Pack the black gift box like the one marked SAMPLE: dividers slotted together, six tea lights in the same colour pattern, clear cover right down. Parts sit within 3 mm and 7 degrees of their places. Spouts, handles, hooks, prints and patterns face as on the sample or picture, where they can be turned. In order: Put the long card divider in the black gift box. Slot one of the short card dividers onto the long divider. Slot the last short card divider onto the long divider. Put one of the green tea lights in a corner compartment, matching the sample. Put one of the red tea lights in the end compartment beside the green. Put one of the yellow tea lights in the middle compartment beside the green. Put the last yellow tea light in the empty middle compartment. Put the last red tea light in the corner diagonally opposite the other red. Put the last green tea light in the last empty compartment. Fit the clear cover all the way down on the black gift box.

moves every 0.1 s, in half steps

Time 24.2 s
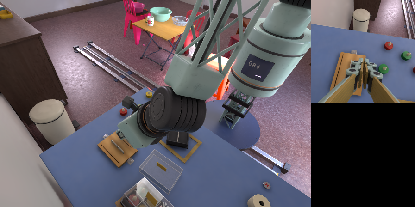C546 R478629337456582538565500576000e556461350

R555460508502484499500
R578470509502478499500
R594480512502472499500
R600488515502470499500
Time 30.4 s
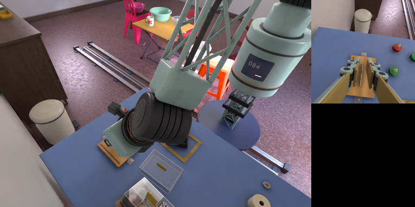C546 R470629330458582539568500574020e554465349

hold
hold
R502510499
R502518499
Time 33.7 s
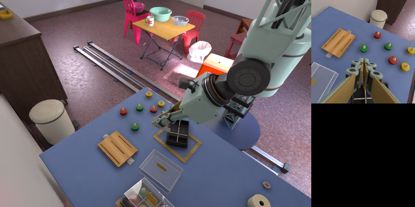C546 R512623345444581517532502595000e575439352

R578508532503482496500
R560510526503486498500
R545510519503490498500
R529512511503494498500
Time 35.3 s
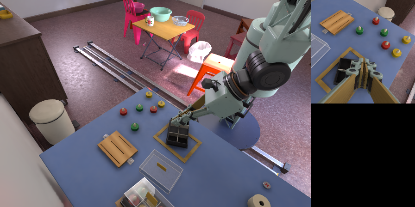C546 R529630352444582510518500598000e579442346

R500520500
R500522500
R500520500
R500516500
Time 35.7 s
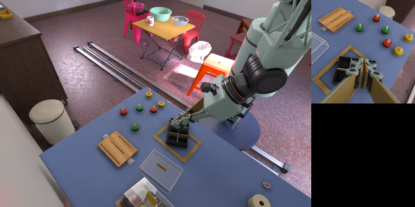C546 R529633352444582510518500598000e577446344

hold
hold
R498504501
R498502501
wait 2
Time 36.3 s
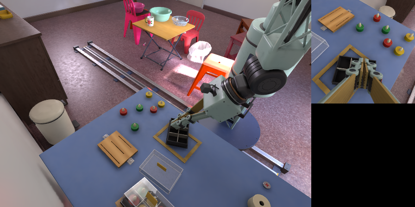C546 R529634352443582510518500598000e577446344

R500502500500500500510
R500502500500500500509
hold
hold
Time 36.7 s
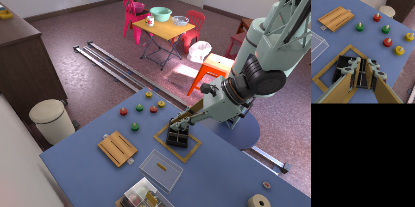C546 R529634352444582510518500598016e577447344

hold
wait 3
R500492500
R498482501
R492472502500496500500
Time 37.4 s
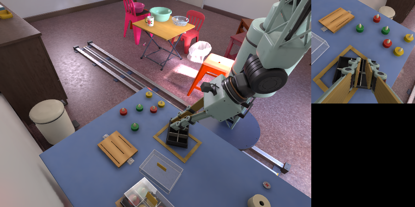C546 R529632352443582510518500598015e578445345

R482468501502490499500
R463470500500482500500
R447476500500474500507
R436484499500468500500
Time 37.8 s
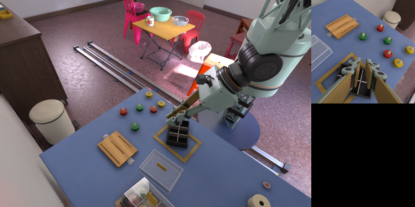C546 R521626352443582503505499600015e573439353

R433486499498466501500
R431490500498466501500
R432494501498466501500
R432496501498464501500
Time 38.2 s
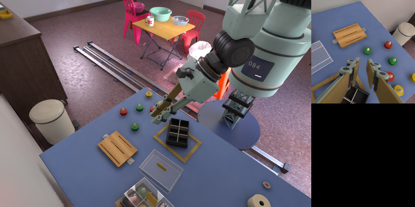C546 R507623352444582490480499598022e561436367

R434498500497464502500
R436500499496466500500
R438502500497468499500
R448506501498474501500
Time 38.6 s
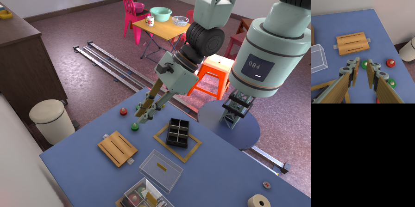C546 R493623352448582476457499590022e549437381

R461510499497480502500
R477512499497486499500
R487512501498492501500
R494508501498496501500
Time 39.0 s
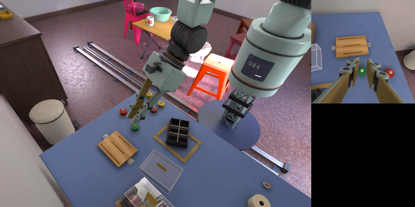C546 R487626352451582470447500585022e543440387

R497508499
hold
hold
hold
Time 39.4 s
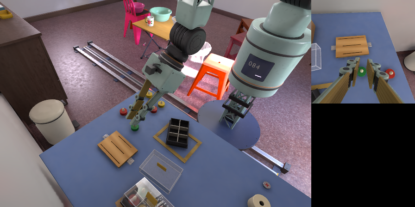C546 R486627352451581469446500584022e542441387

hold
R500512500
R500522500502500499500
R500528500
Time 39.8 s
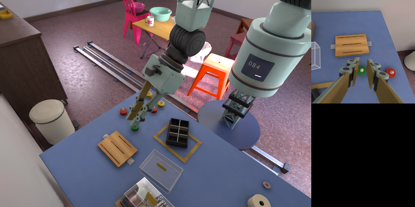C546 R486629352451582469446500584022e540443386

R500526500
R500518500
R499512498
hold
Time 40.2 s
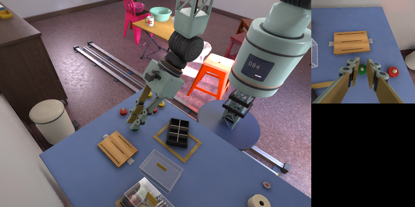C546 R486633352451582469446500584022e538447385

hold
R500500500500500500487
hold
hold
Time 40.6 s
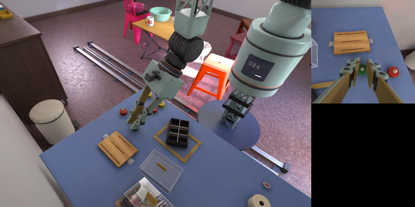C546 R486633352451582469446500584015e538447384

hold
hold
hold
R500490500
R502478499
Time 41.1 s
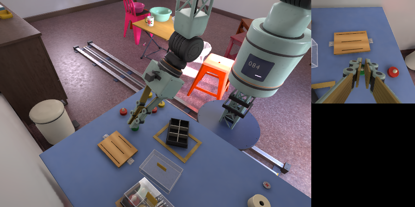C546 R486633352451582469446500584009e539446385

R511462499
R524452494500498500500
R548450483500494500500
R572460473502490499500
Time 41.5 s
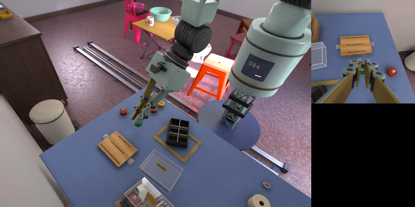C546 R492623350452582468445500583009e546437385

R587476467502488499500
R593486466499488498500
R592496467499488498500
R586502470501488497500
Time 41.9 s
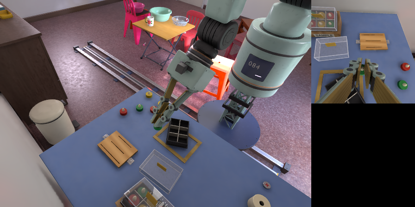C546 R511619343454582465438499578009e556432378

R569506475501488497500
R549510482
R533514489499494498500
R521514493
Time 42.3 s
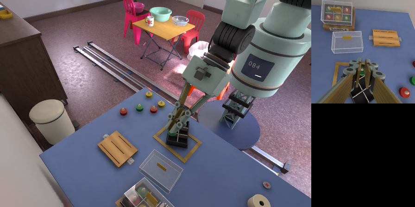C546 R523621339457582463434499575009e560433371

R510510497
R503506498499498498500
hold
hold
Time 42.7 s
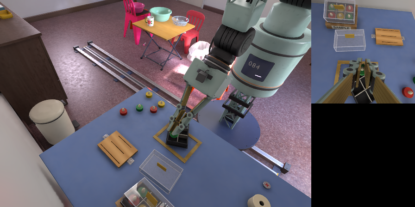C546 R524622339458582462433500574009e560435370

hold
R498510501
R498520501
R499528498
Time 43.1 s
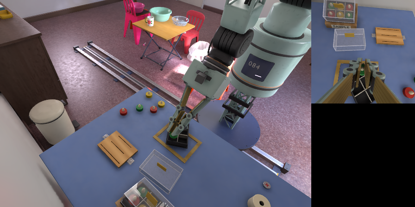C546 R524624339458582462433500574009e558437369

R502532499
R500530500
R500524500
R500514500
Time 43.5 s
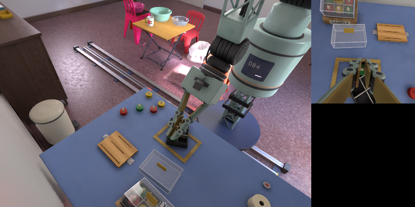C546 R524631339458582462433500574009e555443366

R500508500
hold
hold
hold
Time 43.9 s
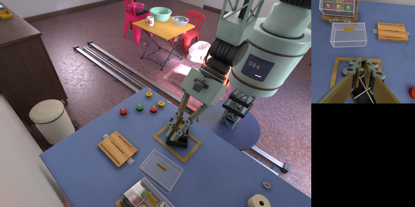C546 R524632339458582462433500574009e554444366

R500500500500500500505
hold
hold
hold
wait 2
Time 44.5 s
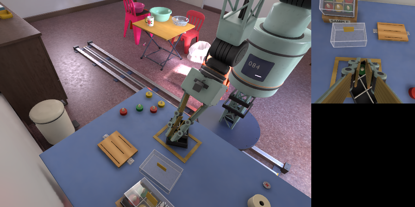C546 R524632338458582462433500574015e554444366

R500490500
R498480501
R495468512500502500500
R487466526500502500508
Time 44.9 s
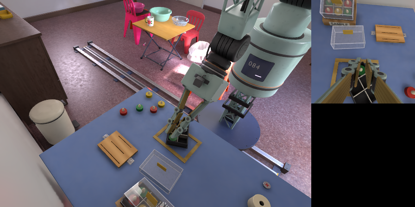C546 R523627340457582462433500574015e556440368

R474470551500502500500
R461478574499504498500
R456488589499504498500
R455494592502504499500
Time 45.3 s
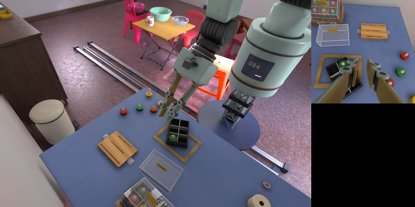C546 R515623357457582463435500576023e549435383

R456500589
R458504585501504502500
R464508571501504502500
R474512551
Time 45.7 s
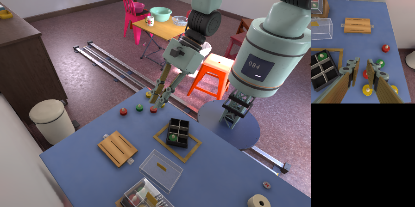C546 R507624373456582464436500577023e539436400

R484514532503504501500
R489516518
R497512506
R499506503
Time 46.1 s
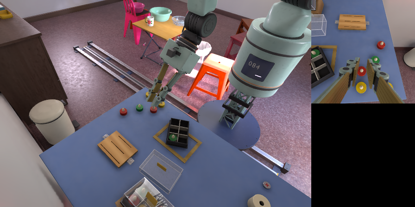C546 R505626377456583465437500578023e535439403

R502502499500500500500
hold
R500500500
hold
R500502500
R500510500
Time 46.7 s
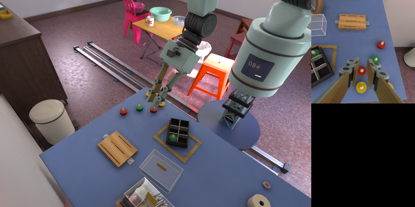C546 R505627377456583465437500578023e534439403

R497520499502500499500
R497528499
R500528500
R500518500
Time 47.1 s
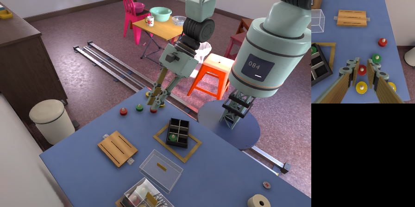C546 R505632377456583465437499578023e531444401

R500508500
hold
R500502500
R500500500499502498487
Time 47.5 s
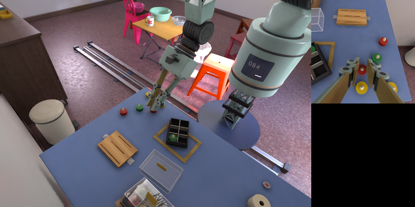C546 R505633377456583465437499578023e531445401

hold
R500500500500500500500
hold
hold
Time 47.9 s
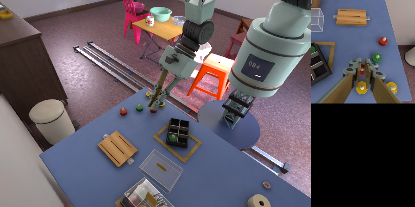C546 R505633377456583465438500578010e531445401

R500500500500500500497
hold
hold
hold
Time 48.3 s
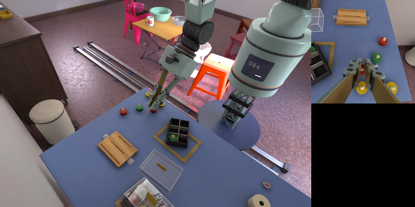C546 R505633377456583465438500578008e531445401

hold
R500490500
R502476499
R511458487
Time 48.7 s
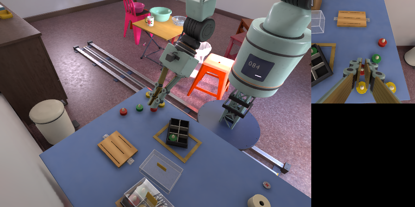C546 R505630376456583465438500578008e532443402

R522448469500498500500
R539452444502496499500
R552464425500494500500
R560478411500492500500
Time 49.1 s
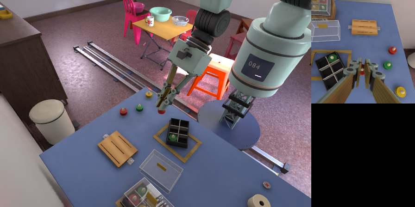C546 R515620363457583464435500576008e545432393

R564488409500492500500
R564494409500494500500
R560498414500494500500
R550502429500494500500
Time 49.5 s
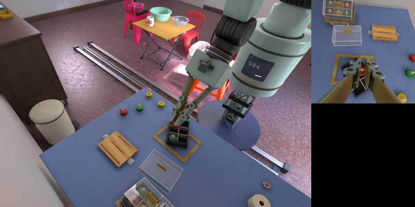C546 R528619344459583463432498573008e559431375

R538506445497494499500
R527510462
R517512477499496498500
R508510489
